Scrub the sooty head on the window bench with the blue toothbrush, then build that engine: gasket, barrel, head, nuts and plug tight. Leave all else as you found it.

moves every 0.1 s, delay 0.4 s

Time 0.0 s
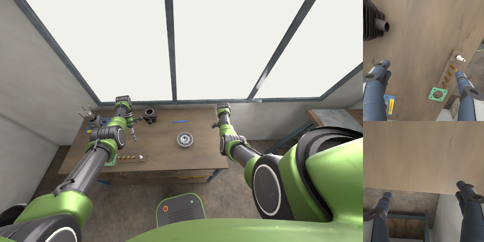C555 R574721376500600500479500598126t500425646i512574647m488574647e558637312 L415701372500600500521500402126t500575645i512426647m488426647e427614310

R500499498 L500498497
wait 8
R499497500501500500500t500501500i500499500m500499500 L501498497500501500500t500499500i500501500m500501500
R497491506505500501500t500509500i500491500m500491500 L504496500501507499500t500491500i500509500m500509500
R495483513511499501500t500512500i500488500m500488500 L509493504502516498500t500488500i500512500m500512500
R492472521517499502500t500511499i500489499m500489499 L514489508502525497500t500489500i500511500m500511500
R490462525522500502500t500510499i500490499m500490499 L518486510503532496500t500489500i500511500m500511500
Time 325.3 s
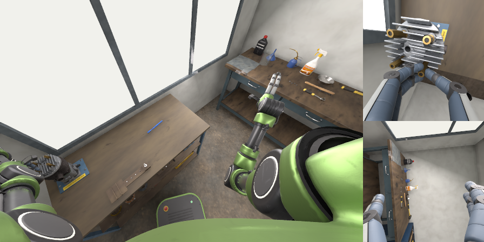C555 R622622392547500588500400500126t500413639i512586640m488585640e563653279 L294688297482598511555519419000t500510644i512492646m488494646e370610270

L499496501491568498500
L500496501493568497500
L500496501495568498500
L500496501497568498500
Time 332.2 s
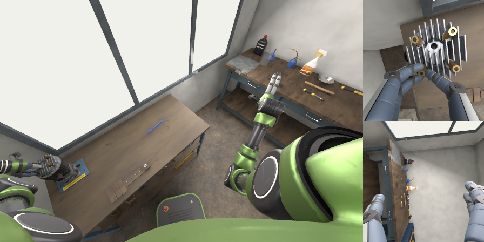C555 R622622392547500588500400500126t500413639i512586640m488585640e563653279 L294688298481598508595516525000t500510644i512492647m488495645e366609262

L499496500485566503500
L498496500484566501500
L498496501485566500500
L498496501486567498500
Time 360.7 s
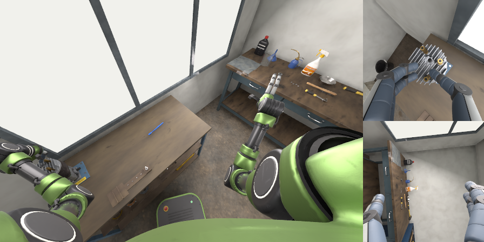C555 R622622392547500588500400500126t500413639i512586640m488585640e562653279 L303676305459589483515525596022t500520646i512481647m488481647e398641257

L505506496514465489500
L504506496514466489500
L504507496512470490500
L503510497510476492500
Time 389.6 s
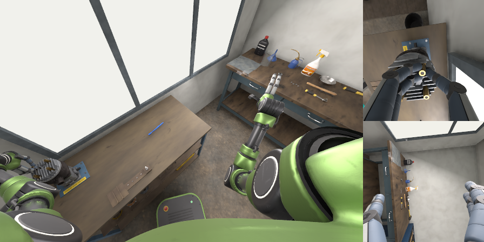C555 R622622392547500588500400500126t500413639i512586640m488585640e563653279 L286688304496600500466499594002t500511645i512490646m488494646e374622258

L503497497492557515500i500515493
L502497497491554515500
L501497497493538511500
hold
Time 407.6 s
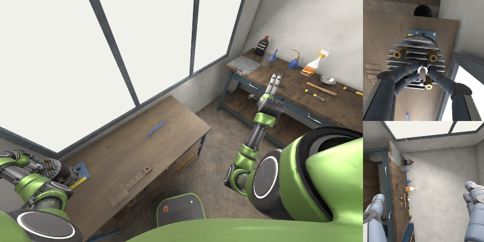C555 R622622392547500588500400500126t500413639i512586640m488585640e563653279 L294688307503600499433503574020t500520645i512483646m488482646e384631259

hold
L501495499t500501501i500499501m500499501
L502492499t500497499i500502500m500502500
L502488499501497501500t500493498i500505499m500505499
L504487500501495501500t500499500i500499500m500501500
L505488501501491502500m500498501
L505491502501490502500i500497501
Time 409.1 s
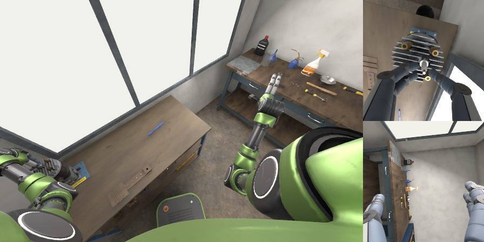C555 R622622392547500588500400500126t500413639i512586640m488585640e563653279 L296683308501600500424501565020t500519645i512482647m488482647e387633259

L501499499500508501500t500495500i500506500m500506500
L501499499500512501500t500495500i500506500m500506500
L502499497500528501500t500495500i500506499m500506499
L503499496500547501500t500495500i500501499m500506499
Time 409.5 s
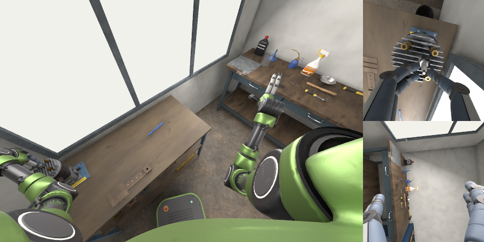C555 R622622392547500588500400500126t500413639i512586640m488585640e563653279 L296683308501600500426501567011t500515645i512486647m488487647e387633259

L502499496501560502500t500499500i500503499m500501500
L501499496501565503500t500489494i500510496m500508496
L500498496501567504500t500479487i500519491m500515491
L500498496500567506500t500473482i500525486m500520488
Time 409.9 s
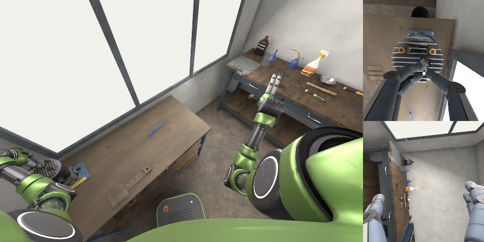C555 R622622392547500588500400500126t500413639i512586640m488585640e562653279 L296683307500600499449501586001t500510646i512490647m488494647e385632258

L500498496499567508500t500476485i500526487m500516491
L499497496498567509500
L499497497497567511500t500478486i500525487m500513493
L498497498496567512500
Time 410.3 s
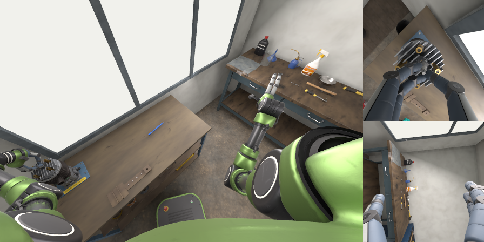C555 R622622392547500588500400500126t500413639i512586640m488585640e563653279 L296684306494600501536501593000t500506643i512490647m488502642e376623258

L498497499494566512500
L498496500491566513500
L499496501489566512500
L498496502488566511500
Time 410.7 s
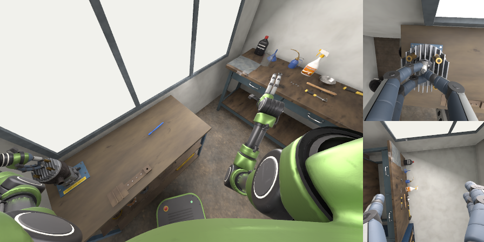C555 R622622392547500588500400500126t500413639i512586640m488585640e563653279 L296684305483598507591513539000t500506643i512491647m488502643e369613262

L498496503486565509500t500478487i500526485
L499496503485565507500
L499496504484566505500
L500496505484566502500
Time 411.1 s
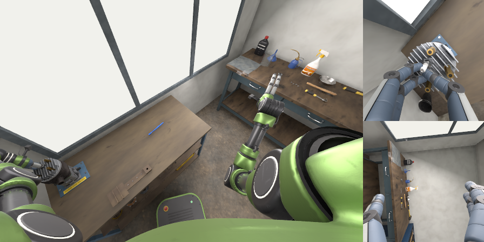C555 R622622392547500588500400500126t500413639i512586640m488585640e563653279 L295684305477597511592525470000t500506643i512490647m488502643e369608268

L501496505484566500500
L502496505484566499500
L503497505486567498500
L504497504487567497500
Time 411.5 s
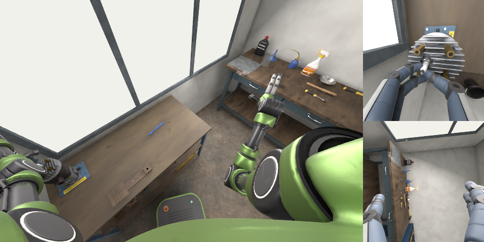C555 R622622392547500588500400500126t500413639i512586640m488585640e563653279 L294684305481597512541519411000t500506643i512491647m488502643e372609273

L505497503489567497500
L506497502491567497500
L506497501494567496500
L506497500495568496500
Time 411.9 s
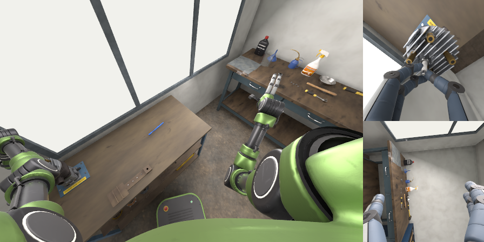C555 R622622392547500588500400500126t500413639i512586640m488585640e564653279 L294684307492599507463504407000t500506643i512492646m488503642e378617274

L506497499497568496500
L505497499499564497500
L504496498500544499500
L502496498
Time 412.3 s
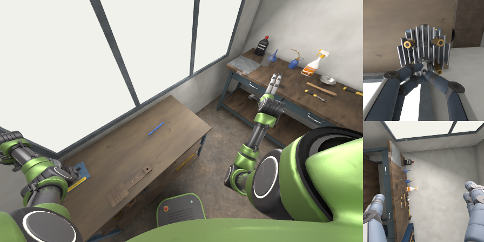C555 R622622391547500588500400500126t500413639i512586640m488585640e564653279 L295684308502600501407502463000t500506644i512492646m488503642e385627268

L501496498500507501500
hold
L501496498
Lt500483491i500519491m500509495
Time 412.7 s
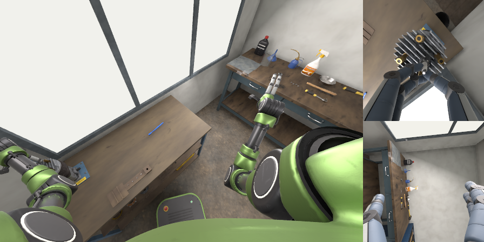C555 R622622391547500588500400500126t500413639i512586640m488585640e563653279 L295684308504600498402505520000t500506643i512492646m488503642e387631264

L501496498501495501500t500494497i500507497m500503498
L501496498501488501500t500501500i500499500m500499500
L500496498501474502500t500502500i500498500m500498500
L500497498500459504500t500502500i500497500m500497500
L499497497501446505500t500503500i500496500m500496500
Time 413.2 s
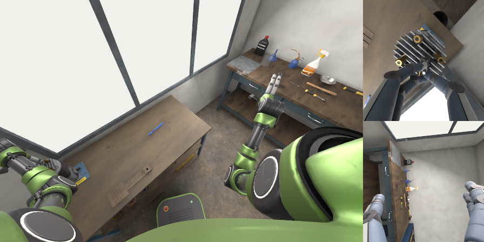C555 R622622391547500588500400500126t500413639i512586640m488585640e563653278 L295684308504600498402505522000t500507644i512491647m488502643e386631264

L499498496502438505500t500508500i500494500m500487502
L498497496504434506500t500509500m500486503
L498497496505433506500t500508501m500488503
L499496496507433506500t500502501
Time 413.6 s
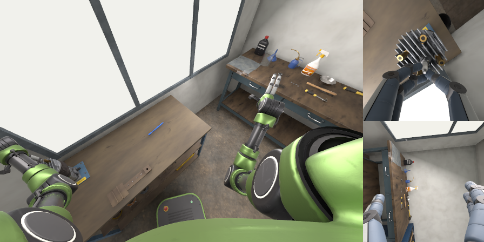C555 R622622391547500588500400500126t500413639i512586640m488585640e563653279 L295683308503600500401503488000t500511644i512489647m488500643e386629267

L500496495509433505500t500499501
L501496495511433504500m500498501
L501496494512434503500
L502497494514434502500t500499500m500499500
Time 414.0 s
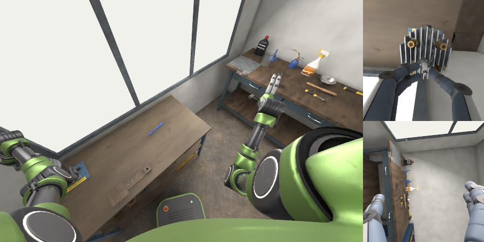C555 R622622392547500588500400500126t500413639i512586640m488585640e563653279 L294683307493600506447501415019t500520645i512484647m488485646e380620273

L503497494515435501500
L504498495515435499500
L504498495515435497500
L505498497515435494500
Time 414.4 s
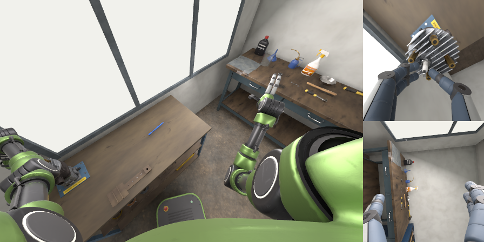C555 R622622392547500588500400500126t500413639i512586640m488585640e563653279 L294682306482598510524515404018t500519646i512483647m488483647e373611274

L505499497514435491500
L504500498512435489500
L503500499511435487500
L503500500509435487500
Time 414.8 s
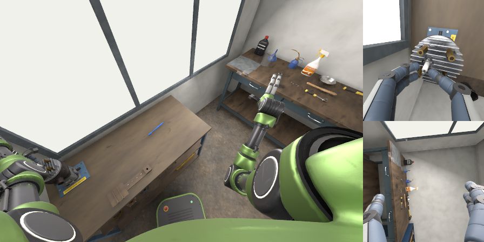C555 R622622392547500588500400500126t500413639i512586640m488585640e563653279 L294682305475596511584527454018t500518646i512483647m488483646e370610269

L504500501507434487500
L504500501506434487500
L504501502505434488500
L503500502503434490500
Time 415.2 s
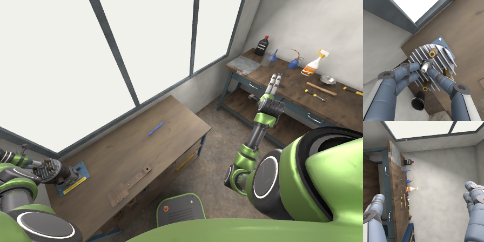C555 R622622392547500588500400500126t500413639i512586640m488585640e563653279 L295682305481598507596517522018t500518646i512483647m488483646e368610264

L503500503502433492500
L502499503501433494500
L502500503501433496500
L501499503501433497500
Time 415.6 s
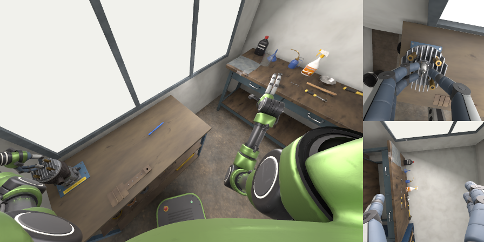C555 R622622392547500588500400500126t500413639i512586640m488585640e563653279 L296683306494600501543501590018t500518646i512483647m488483646e373620259

L501499503501436499500
L500499503501450500500
L500499502501467500500
L500500501500484500500
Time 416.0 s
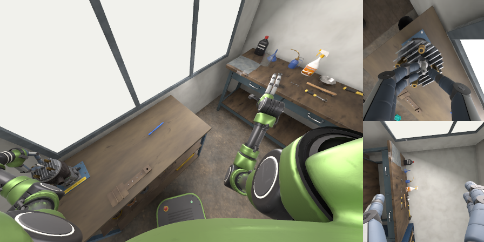C555 R622622392547500588500400500126t500413639i512586640m488585640e563653279 L296683307500600499473501596018t500518646i512483647m488483646e383630258

hold
hold
hold
L502498499500500500500
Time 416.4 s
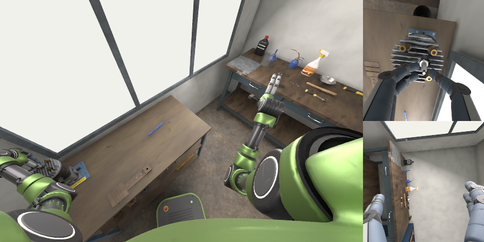C555 R622622392547500588500400500126t500413639i512586640m488585640e562653279 L296683308501600501426500567018t500518646i512483647m488483646e387633259

hold
hold
L501499499500503500500t500495500i500504500m500504500
L501499498500506500500i500505500
L501499498500508500500t500494500i500505500m500505500
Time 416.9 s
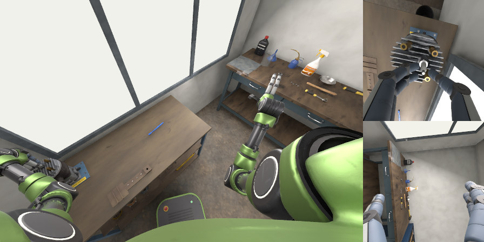C555 R622622392547500588500400500126t500413639i512586640m488585640e563653279 L296683308501600500424500565018t500518646i512483647m488483646e387633259

L501499498500511500500t500494500i500505500m500505500
L502499497500528501500t500494500i500505500m500505500
L502499497500547501500t500494500i500506500m500505500
L502499496501561502500t500500499i500501499m500505500
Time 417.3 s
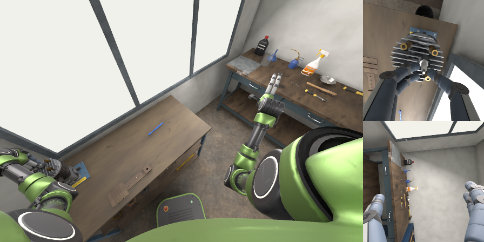C555 R622622392547500588500400500126t500413639i512586640m488585640e563653279 L296683308501600500428501569009t500513646i512488647m488487646e387633259

L501499496501566503500t500498499i500503499m500502500
L501499496501567505500t500487494i500512495m500507497
L501499496500567506500t500476487i500520491m500514492
L500499496499567507500t500470481i500526486m500519488
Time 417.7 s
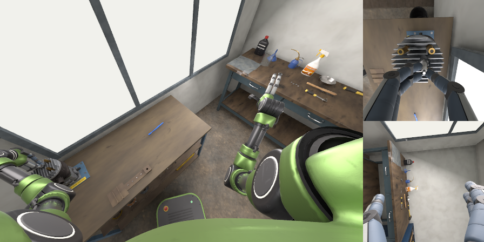C555 R622622392547500588500400500126t500413639i512586640m488585640e562653279 L296683307500600499457501590001t500509646i512490648m488492647e382630258

L500498496498567509500t500473483i500527486m500515491
L499498496497567510500
L498498496496566512500t500475484
L498497497494566512500i500527485
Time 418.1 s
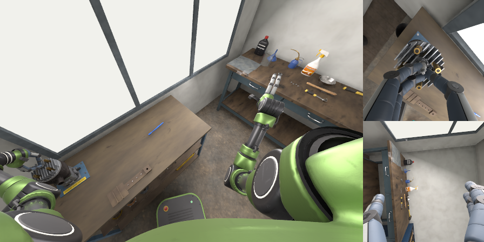C555 R622622392547500588500400500126t500413639i512586640m488585640e563653279 L296684306493600501536502593000t500506645i512490647m488499643e374620259

L498497499492566513500
L497497500489566512500
L497496501488565511500
L497496502486565509500
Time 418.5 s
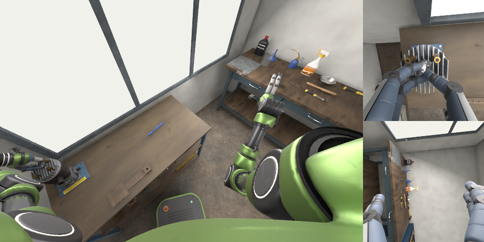C555 R622622392547500588500400500126t500413639i512586640m488585640e562653279 L296684305483598507591513539000t500505644i512490647m488501642e368611263

L497496503485565507500
L498496504484566505500t500476485i500528484
L498496505484566502500
L499496506484566500500
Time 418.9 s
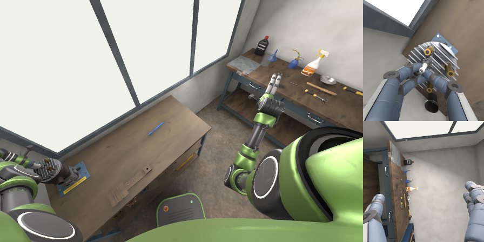C555 R622622392547500588500400500126t500413639i512586640m488585640e563653279 L295684305477597512584526452000t500505644i512490647m488501642e369608269

L500496506484566499500
L502497506486567498500
L503497506488567497500
L504497505490568497500
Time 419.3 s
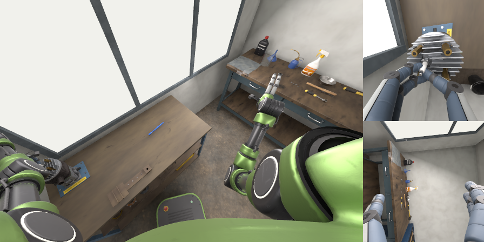C555 R622622392547500588500400500126t500413639i512586640m488585640e563653279 L294684306484598511523514404000t500506644i512490647m488502642e373610274

L505497504492568497500
L506498503494568497500
L506498502496567497500
L506497501497567496500
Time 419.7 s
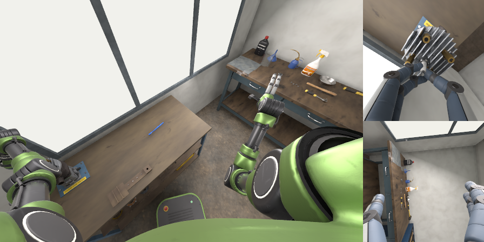C555 R622622392547500588500400500126t500413639i512586640m488585640e564653279 L294684307495600505446502416000t500507644i512491646m488502642e380619273

L506497500499563497500
L505497500500545498500
hold
hold
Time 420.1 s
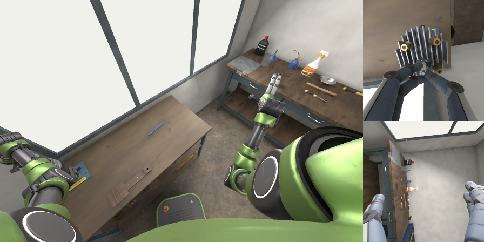C555 R622622392547500588500400500126t500413639i512586640m488585640e564653279 L295684308502600501404502472000t500507644i512491646m488502642e386628267

hold
hold
L503497499500495501500t500480489i500520490m500508496
L502497499500489501500t500493497i500507497m500503499
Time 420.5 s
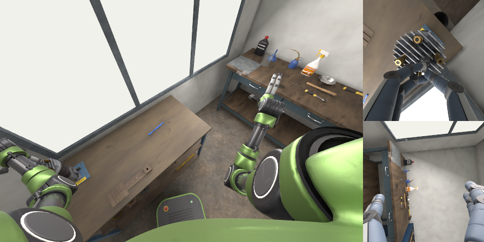C555 R622622392547500588500400500126t500413639i512586640m488585640e563653279 L295684308504600498402505521000t500506644i512491646m488502642e387630264

L502496499501474502500t500501500i500499500m500499500
L501496499501459503500t500502500i500498500m500498500
L501497498502445505500t500502499i500497499m500497499
L499498497502438506500t500502499i500496500m500496500
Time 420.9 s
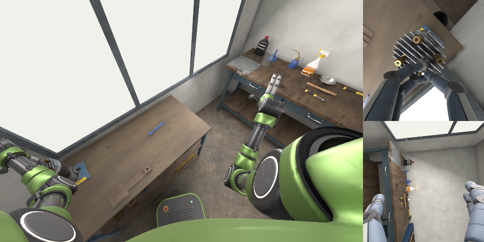C555 R622622391547500588500400500126t500413639i512586640m488585640e563653279 L295684308504600498402504517000t500507645i512491647m488502642e387630264

L498497496503434506500t500507499i500494500m500488502
L499496495505433506500t500507500m500487504
L500496495507432505500t500507500m500489503
L500496495509433505500t500502500m500493502
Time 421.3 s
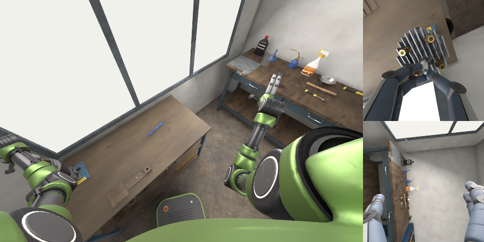C555 R622622391547500588500400500126t500413639i512586640m488585640e563653279 L294683308500600502408501461002t500512645i512488646m488499642e385627268

L501496495511433504500m500496501
L502496494512434504500t500499501m500497501
L502496494514434503500
L503497494515435501500
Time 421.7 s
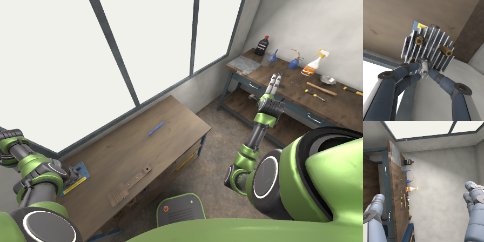C555 R622622392547500588500400500126t500413639i512586640m488585640e563653279 L294683307489599508475505403018t500519645i512483647m488485646e378617274

L504498495516435498500t500499500
L504498495515435496500
L504498496514435494500
L504499497513435491500
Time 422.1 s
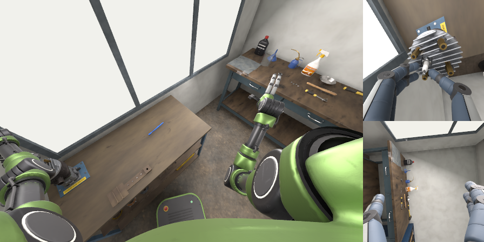C555 R622622392547500588500400500126t500413639i512586640m488585640e563653279 L294682306479597511543519412018t500519646i512483647m488483646e373611273

L504500498512435489500
L504500500511435488500
L504501500509435487500
L504501501508435487500
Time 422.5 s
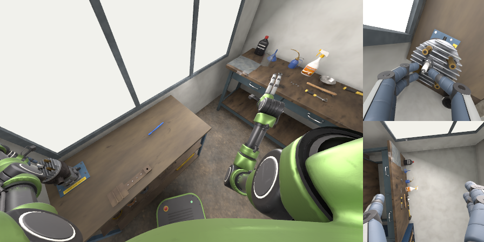C555 R622622392547500588500400500126t500413639i512586640m488585640e563653279 L295682305476597510593526472018t500518646i512483647m488483646e369609268

L503500501506434487500
L504500502504434488500
L503500502503433490500
L503500503502433492500
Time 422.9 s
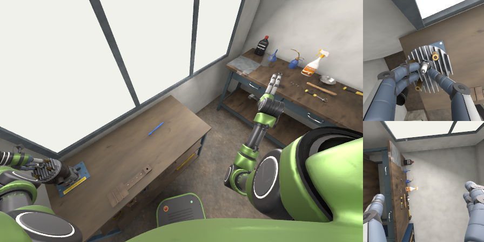C555 R622622392547500588500400500126t500413639i512586640m488585640e563653279 L295683305485599505586511550018t500518646i512483647m488483646e369612262

L503500503502433494500
L502499503501434496500
L501499503501434497500
L500499503501436499500
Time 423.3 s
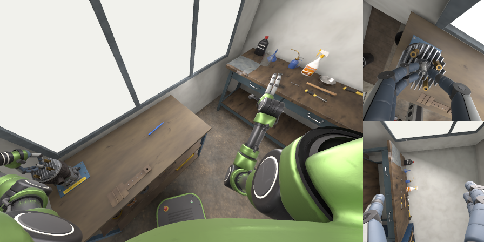C555 R622622392547500588500400500126t500413639i512586640m488585640e563653279 L296683306497600500514500599018t500518646i512483647m488483646e375623258

L500499503501450500500
L500499502500467500500
L501499501500483500500
hold
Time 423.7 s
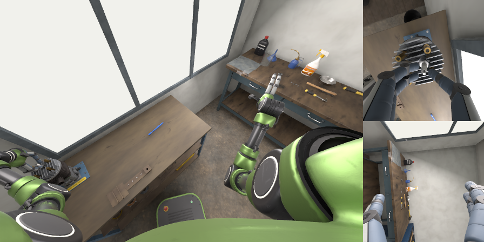C555 R622622392547500588500400500126t500413639i512586640m488585640e563653279 L296684307501600500447501585018t500518646i512483647m488483646e385632258

hold
hold
hold
L501499499500503500500t500495500i500505500m500504500
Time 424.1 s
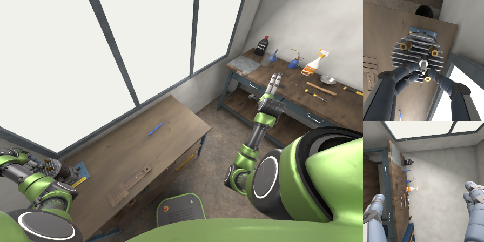C555 R622622392547500588500400500126t500413639i512586640m488585640e563653279 L296684308501600500424500565018t500518646i512483647m488483646e387633259

L501499499500506500500
L501499498500508500500t500495500i500505500m500505500
L502499498500512500500t500495500i500505500m500505500
L502499497500528501500t500495500i500505500m500505500
L502499496500547501500t500495500i500505500m500505500
